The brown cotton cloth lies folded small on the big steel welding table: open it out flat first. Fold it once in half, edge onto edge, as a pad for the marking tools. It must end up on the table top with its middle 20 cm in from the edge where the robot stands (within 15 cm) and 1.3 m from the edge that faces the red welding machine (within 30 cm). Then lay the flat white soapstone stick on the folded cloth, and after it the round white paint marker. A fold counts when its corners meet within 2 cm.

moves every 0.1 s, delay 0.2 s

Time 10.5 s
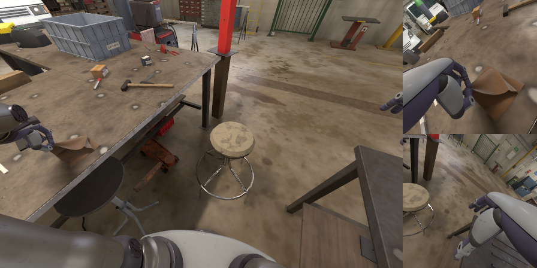C548 R613556309499600500550501587105t516488636i528615637m506616638r482616634 L360608332510599503562496422000t517458613i523446614m506468582r489471572

L491495507499495500500
L482491513498490500500
L476490516497487499500
L474492516497485499500
L473496515496485500500
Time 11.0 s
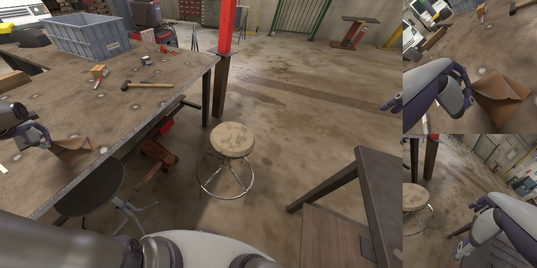C548 R613556309499600500550501587105t516488636i528615637m506616638r482616634 L357606335510600502568495427000t517458613i523446614m506468582r489471572

L471499515496484500500
L472504515497484500500
L472509515497484500500
L474513514497484499500
L476516513497485499500
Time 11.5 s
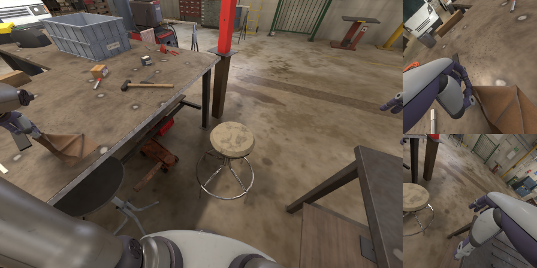C548 R613556309499600500550501587105t516488636i528615637m506616638r482616634 L342604343512599499586489450000t517457613i523446614m505468582r489471572

L478519512497488500500
L478523511498490501500
L481526510
L484526508
L488523506500500500500
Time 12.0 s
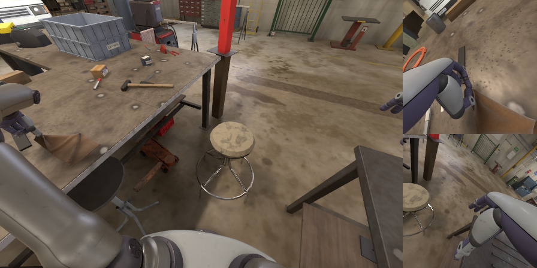C548 R613556309499600500550501587105t516488636i528615637m506616638r482616634 L329613350514599497595486473000t517457612i523446614m505468582r489471572

L491520505
L495512503
hold
hold
hold
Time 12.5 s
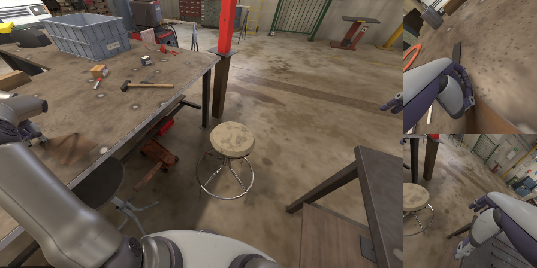C548 R613556309499600500550501587105t516488636i528615637m506616638r482616634 L323625353514599496596486475000t517457612i523446614m505468582r489471572

Lt501498499i500501498m500500501r500500501
Lt501503502i501494500m500498507r500500507
Lt500507500i501487500m500497513r500499513
Lt500508501i501486501m500497513r500499513
Lt500508501m500497509r500498509
hold
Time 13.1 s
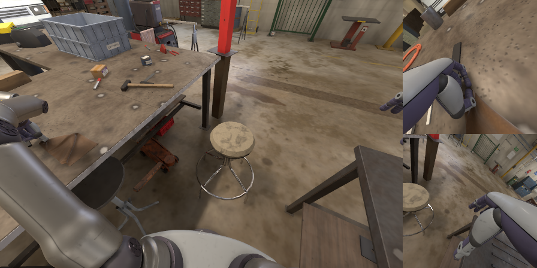C548 R613556309499600500550501587105t516488636i528615637m506616638r482616634 L323625353513599497596486475000t517462613i524437614m506466592r489471582

Lt500502499m500499502
hold
Lt500500499
hold
L500494500
L501484500
L505478497500503500500
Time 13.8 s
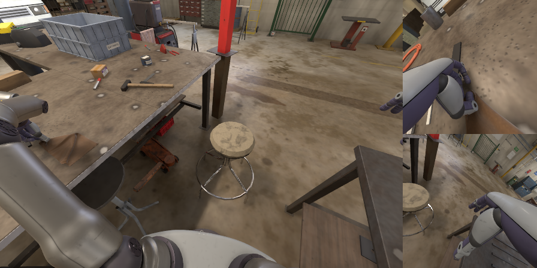C548 R613556309499600500550501587105t516488636i528615637m506616638r482616634 L323624353514599497596486475004t517468613i525431614m505464598r489470588

L512480491500508500500
L519483486500514500500
L524486483500517500500
L526487480500519500500
L527488480500519499500
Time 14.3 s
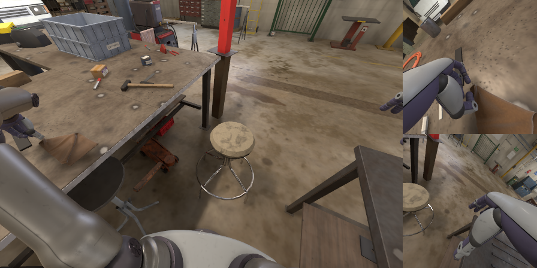C548 R613556309499600500550501587105t516488636i528615637m505616638r482616634 L329614349512599495591487461004t517468613i525430615m505464598r489470588

L527491480500519499500
L528494481500519500500
L528497481502519501500
L528501482503519501500
L528504482503518501500
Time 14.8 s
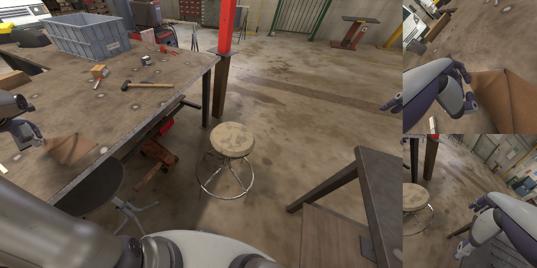C548 R613556309499600500550501587105t516488636i528615637m505616638r482616634 L344610338509599491572488431004t517468613i525430614m506464598r489470588

L529506483503518502500
L529507483504519502500
L529507483504519501500
L528507483504518501500
L527507484503518501500
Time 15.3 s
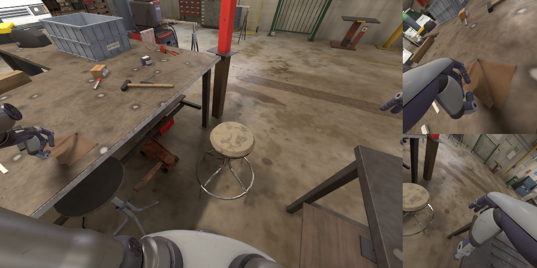C548 R613556309499600500550501587105t516488636i528615637m505616638r482616634 L359612329502600496544495410004t517468613i525430614m506464598r489470588

L520505488502514501500
L510503495
hold
hold
hold
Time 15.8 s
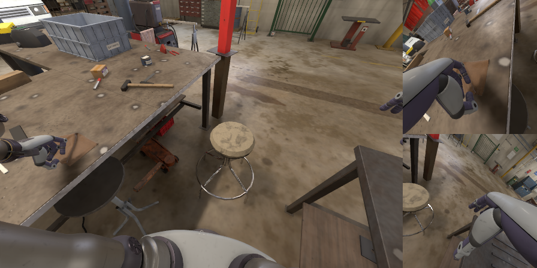C548 R613556309499600500550501587105t516488636i528615637m505616638r482616634 L369615323500600500523500403004t517468613i525430614m505464598r489470588

L498502500500508500500
L496505500500516500500
L495506500500519500500
L496506500500519499500
L496506501500518499500
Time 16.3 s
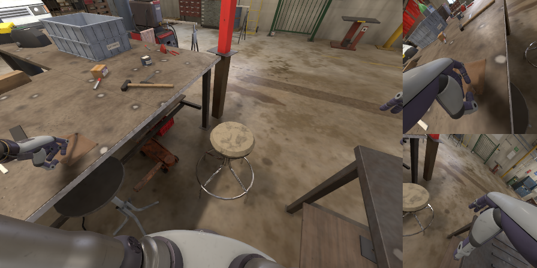C548 R613556309499600500550501587105t516488636i528615637m506616638r482616634 L368616323500600500508500400004t517468613i525430614m506464598r489470588

L496506501500518500500
L497507500500518500500
L497508500500517500500
L498509500500512500500
L499511500500507500500
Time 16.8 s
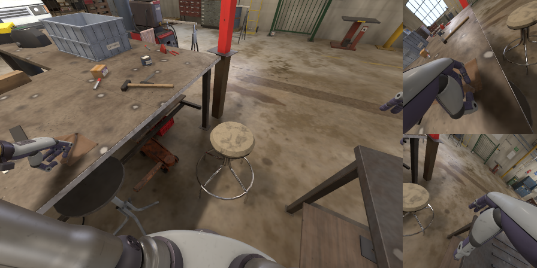C548 R613556309499600500550501587105t516488636i528615637m505616638r482616634 L366620323500600500474500403004t517468613i525430614m505464598r489470588

L500511500500504500500
L500510500500503500500
L500506500
hold
hold
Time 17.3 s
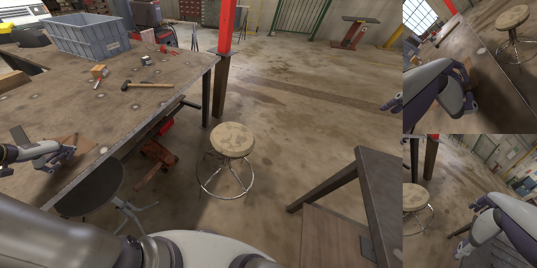C548 R613556309499600500550501587105t516488636i528615637m505616638r482616634 L366625323500600500463500407004t517468613i525430614m505464598r489470588

hold
Lt500495500i500505500
hold
Li500505500
Lt500498500i500505500
Li500505500
Lt500498500i500505500
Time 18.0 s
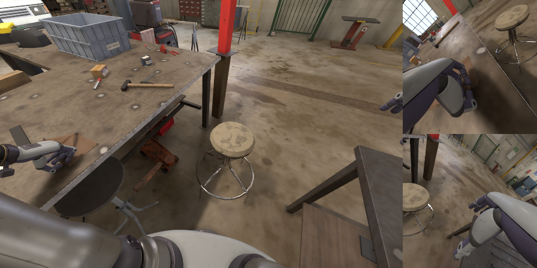C548 R613556309499600500550501587105t516488636i528615637m505616638r482616634 L366625323500600500463500407000t517463613i524435614m506464598r489470588

Lt500497500i500505500
Lt500496500i500505500
Lt500496500i500505499
Lt500496500i499505499
hold
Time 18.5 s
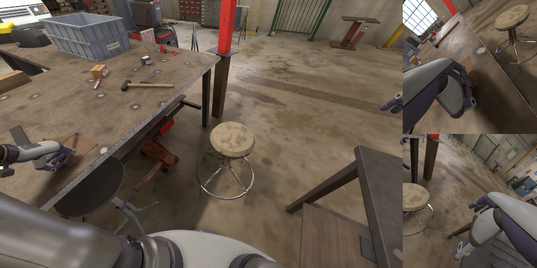C548 R613556309499600500550501587105t516488636i528615637m505616638r482616634 L366625323500600500463500407000t517460613i524443615m506464598r489470588

Lt501499499i500503498
Lt501497497i500505496m500501496r500501496
Lt501496497m500502495r500502495
Lm500502495r500501495
Lm500502495r500501495
Lm500502495r500501495
Lm500502495r500501495
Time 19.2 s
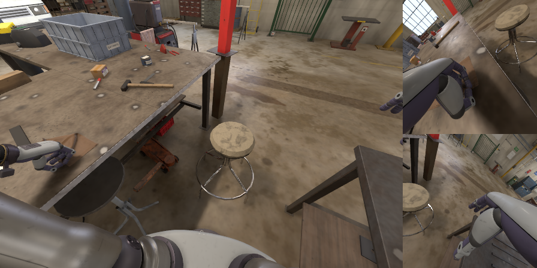C548 R613556309499600500550501587105t516488636i528615637m505616638r482616634 L366625323500600500463500407000t517459613i523445615m506466593r489471583

Lm500501495r500501495
Lm500501495r500501495
Lm500501496r500500496
L499496502m500500496r500499497
L499488505r500499498
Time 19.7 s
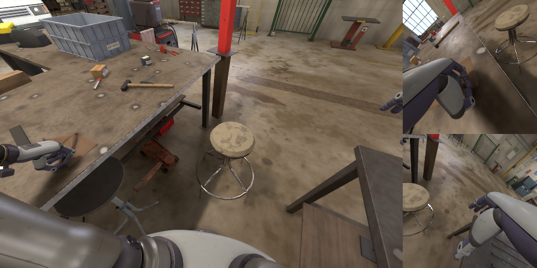C548 R613556309499600500550501587105t516488636i528615637m505616638r482616634 L366625323500600500463500407000t517459613i523445615m506468585r489473575

L498479509
L497472512
L496470515500495500500
L496471517501488500500
L496474516502485500500
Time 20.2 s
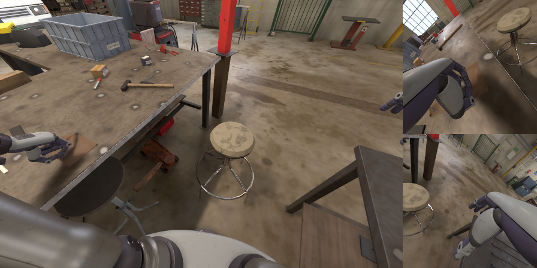C548 R613556309499600500550501587105t516488636i528615637m506616638r482616634 L365615328500600500464500407000t517459613i523445615m505468582r489472572

L497479514501487500500
L497486510501491500500
hold
hold
hold
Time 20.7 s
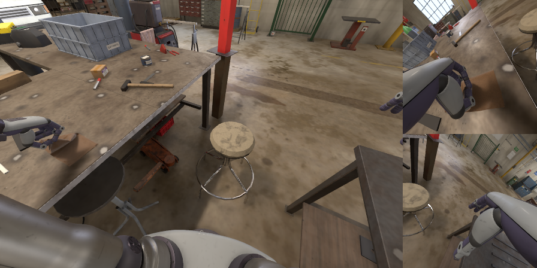C548 R613556309499600500550501587105t516488636i528615637m505616638r482616634 L363604335500600502484502401000t517459613i523445615m506468582r489472572

hold
hold
L498491509501493500500
L496483519501486500500
L495479525501483500500
L494481526501482500500
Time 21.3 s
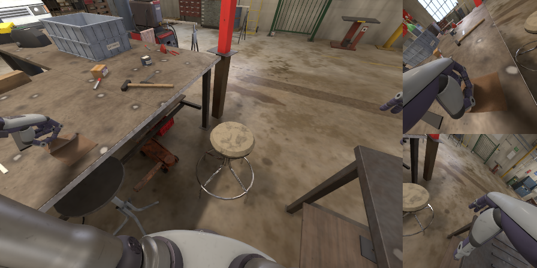C548 R613556309499600500550501587105t516488636i528615637m505616638r482616634 L362602337500600503491503400000t517459613i523445615m506468582r489472572

L494482527502481501500
L493485529502481501500
L493488530502481500500
L493491530502481500500
L494493531502481501500
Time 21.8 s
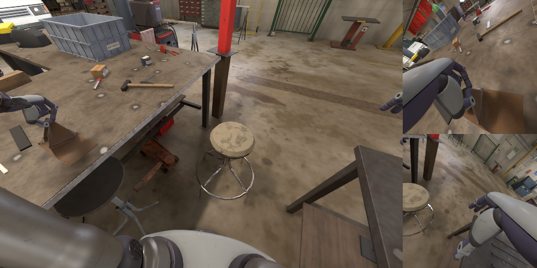C548 R613556309499600500550501587105t516488636i528615637m506616638r482616634 L359593352499600504525504403000t517459613i523445615m505468582r489472572

L494497532502481501500
L493500532502481500500
L493503531502481500500
L493506531502481501500
L493508531502481501500
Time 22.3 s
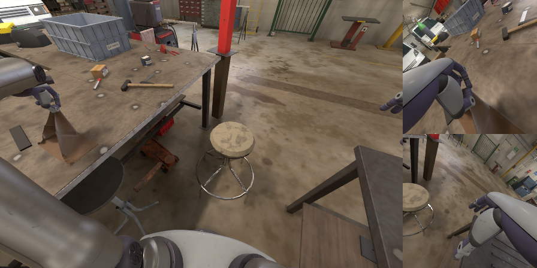C548 R613556309499600500550500587105t516488636i528615637m505616638r482616634 L355590367497600506554507416000t517459613i523445615m505468582r489472572

L494511530502482500500
L494514529502481500500
L494517527502481501500
L494519527502482501500
L494522526502482500500
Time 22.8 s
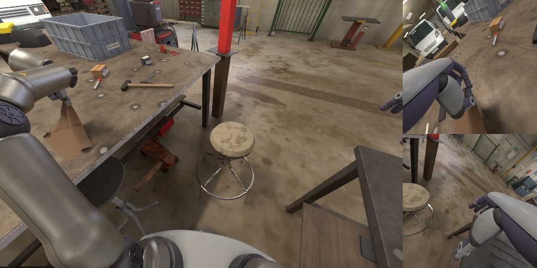C548 R613556309499600500550500587105t516488636i528615637m506616638r482616634 L352596385494600507581509443000t517459613i523445615m505468582r489472572

L495524525502483500500
L495528524501486501500
L495531523501489501500
L496534520501492500500
L496534517
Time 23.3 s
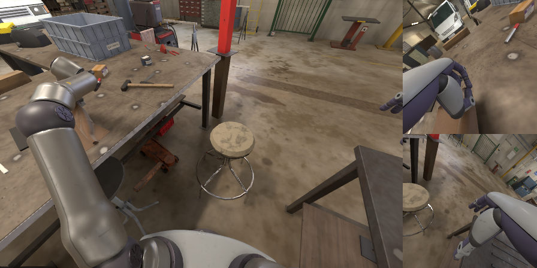C548 R613556309499600500550500587105t516488636i528615637m506616638r482616634 L349609399492599508595510470000t517458613i523445615m505468582r489472572

L496529513
L498522510
L499511506
hold
hold
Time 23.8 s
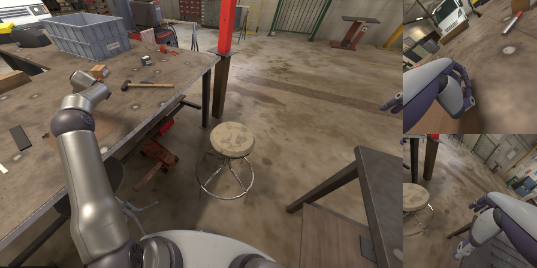C548 R613556309499600500550501587105t516488636i528615637m506616638r482616634 L347624406492599508596510474000t517458613i523445615m506468582r489472572

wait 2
Lt501500500i500500498m500499504r500500504
Lt500505500i501492499m500498510r500499510
Lt500508500i501487499m500497513r500499513
Lt500508501i501487500m500497512r500498512
Li501493500
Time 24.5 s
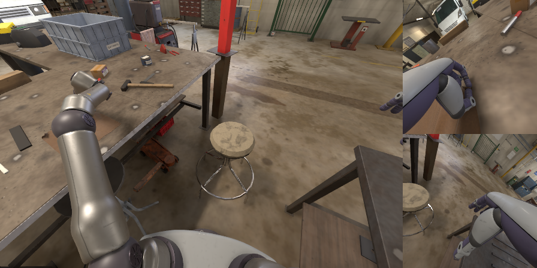C548 R613556309499600500550501587105t516488636i528615637m506616638r482616634 L347625406491599508596510474000t517461613i524440614m505467589r489471579

Lt500502500r500499503
Lt500501499m500499501
hold
hold
L500498500
L500490499
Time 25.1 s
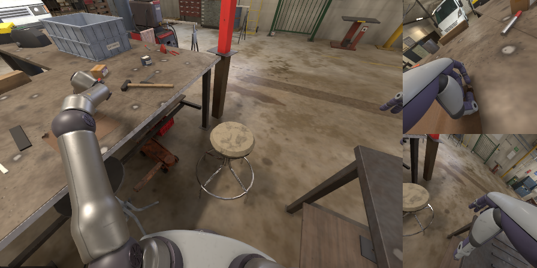C548 R613556309499600500550501587105t516488636i528615637m506616638r482616634 L347625406491599508596510474004t517468613i525430614m505464598r489470588

L500483498500499500500
L497482492500497500500
L492487484499494499500
L486492473499490498500
L482497465498488497500
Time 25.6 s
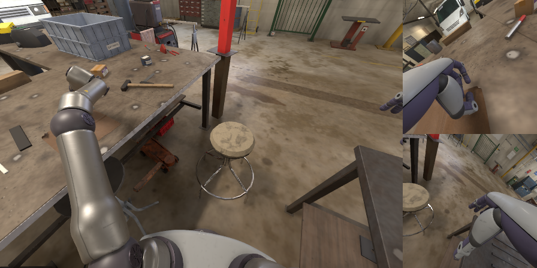C548 R613556309499600500550501587105t516488636i528615637m506616638r482616634 L346618404491599508597510477004t517468613i525430614m505463598r489470588

L479498458498486497500
L479499457499485497500
L478498456499485498500
L478499456498485497500
L479499456498485497500
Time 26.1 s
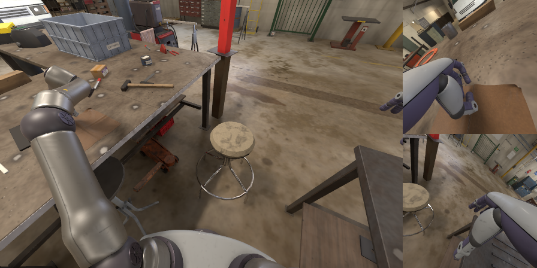C548 R613556309499600500550501587105t516488636i528615637m505616638r482616634 L336616383495600504600505501004t517468613i525430614m505463598r489470588

L480500459498486497500
L482499464498487498500
L486499472498490498500
L492499484499494499500
hold
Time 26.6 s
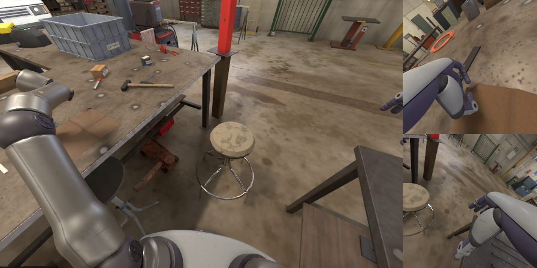C548 R613556309499600500550501587105t516488636i528615637m506616638r482616634 L325616362499600501596500527004t517468613i525430614m506463598r489470588

hold
hold
L496510499
L493519497
L493519497
L497513498
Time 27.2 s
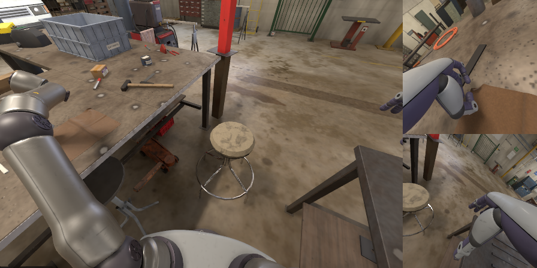C548 R613556309499600500550501587105t516488636i528615637m505616638r482616634 L323617359500600500595500530004t517468613i525430614m505463598r489470588

L498510500
L500508500
L500506500
hold
hold
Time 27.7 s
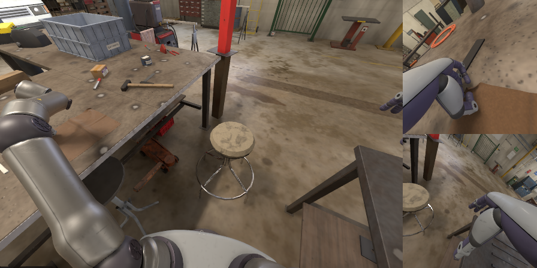C548 R613556309499600500550501587105t516488636i528615637m506616638r482616634 L322625358500600500595500530004t517468613i525430614m505463598r489470588

hold
Lt500495500i499505500
hold
Li499505500
Lt500498500i499505500
Li499505500
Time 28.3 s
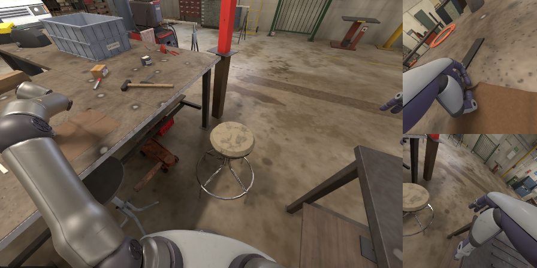C548 R613556309499600500550501587105t516488636i528615637m506616638r482616634 L321625358500600500595500530000t517464613i524435614m505463598r489470588

Lt500498500i499505500
Lt500497500i499505500
Lt500496500i499505500
Lt500496500i499505499
Lt500496500i499505499
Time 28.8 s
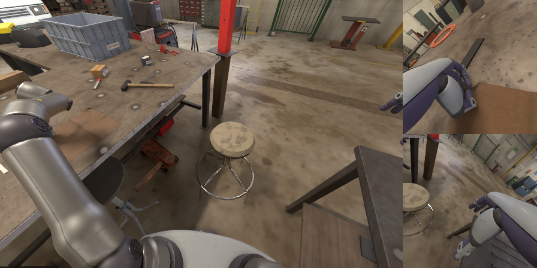C548 R613556309499600500550501587105t516488636i528615637m506616638r482616634 L321625358500600500595500530000t517460613i524442614m505463598r489470588

Lt500496500
Li500501499
Lt501498498i500503497m500501499r500500499
Lt501497497i500505496m500502495r500501495
hold
Lm500502495r500501495
Lm500502495r500501495
Lm500502495r500501495
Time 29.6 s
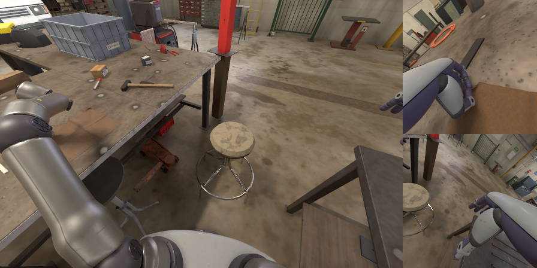C548 R613556309499600500550501587105t516488636i528615637m505616638r482616634 L321625358500600500595500530000t517458613i523445615m506465595r489470584

Lm500502495r500501495
Lm500501495r500501495
Lm500501495r500501495
Lm500500496r500500496
L499499500500500499500m500500497r500499497
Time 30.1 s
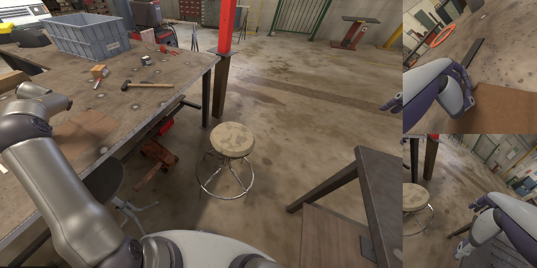C548 R613556309499600500550501587105t516488636i528615637m505616638r482616634 L321625358500600500595500530000t516458613i523446614m505468587r489472577

L497499500501500496500m500500498
L494500499502500494500
L493500499502500494500
L494501499502500493500
L494502500502500493500
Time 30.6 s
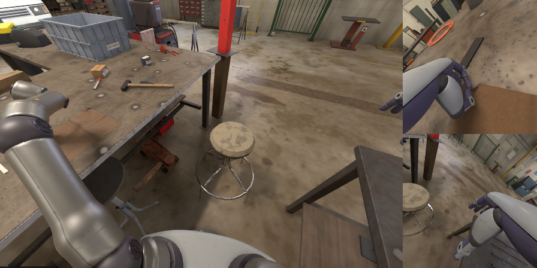C548 R613556309499600500550501587105t516488636i528615637m506616638r482616634 L321625358504600501595496530000t516458613i523446614m505468583r489471572

L496502500502500495500
L499501500501500497500
hold
hold
hold
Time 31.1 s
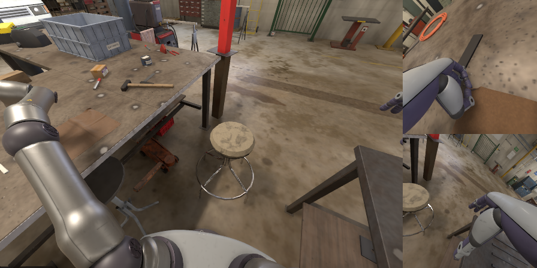C548 R613556309499600500550501587105t516488636i528615637m505616638r482616634 L318626358515599505594485529000t516458613i523446614m506468582r489471572

hold
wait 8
L497500500
L495500500
L494501499
L494501499
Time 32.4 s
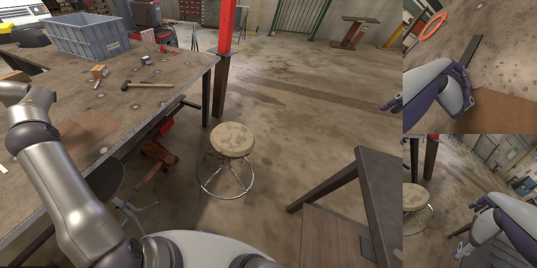C548 R613556309499600500550501587105t516488636i528615637m505616638r482616634 L318625358515599505594484530000t516458613i523446614m506468582r489471572

hold
hold
hold
hold
hold
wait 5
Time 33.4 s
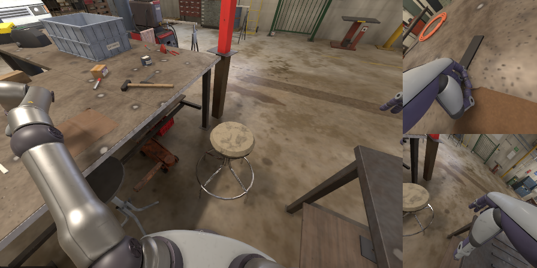C548 R613556309499600500550501587105t516488636i528615637m505616638r482616634 L316626358515599505594484530000t516457612i523446614m505468582r489471572

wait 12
L503492500
L507483500
L512474500500502500500
L515471499500503500500
L519471499500505500500
L523474499500507500500
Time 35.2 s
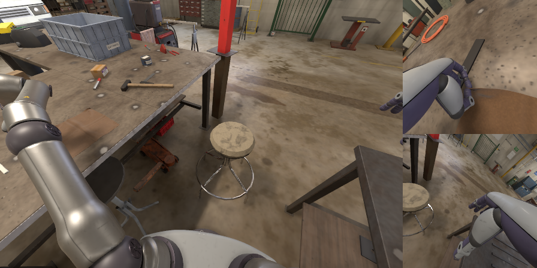C548 R613556309499600500550501587105t516488636i528615637m505616638r482616634 L320618358515599505595484528000t516457612i523446614m505468582r489471572

L527477499500508500500
L529481499500509500500
L532486499500510500500
L532492498500510500500
L534498498500510500500
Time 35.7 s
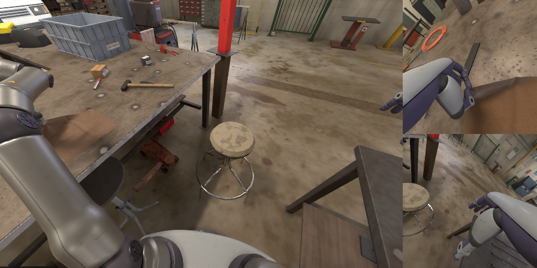C548 R613556309499600500550501587105t516488636i528615637m506616638r482616634 L333605357515599502598485514000t516457612i523446614m505468582r489471572

L533504499500510500500
L532511499500509500500
L530516499500509500500
L528521499500508500500
L525525499500507500500
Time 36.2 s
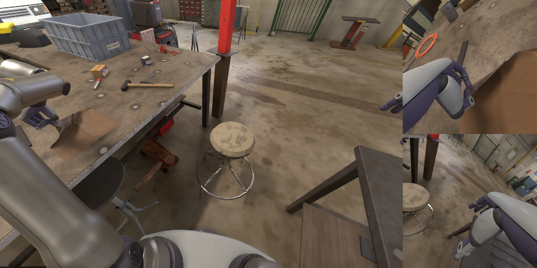C548 R613556309499600500550501587105t516488636i528615637m505616638r482616634 L351607356514599499599486496000t516457612i523446614m506468582r489471572

L521527499
L517528499
L513526499
L509521500
L505512500
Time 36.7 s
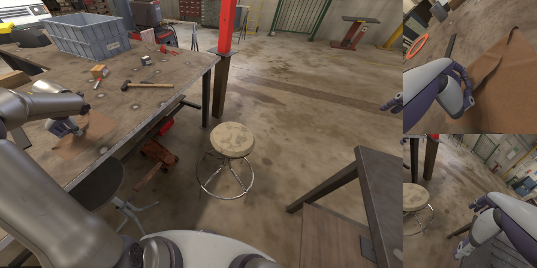C548 R613556309499600500550501587105t516488636i528615637m506616638r482616634 L363621356513599498598486489000t516457612i523446614m506468582r489471572

hold
hold
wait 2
Lt502500500i500499499m500499504r500500504
Lt501505501i501490500m500497510r500499509
Lt501509501i502486500m500496512r500498510
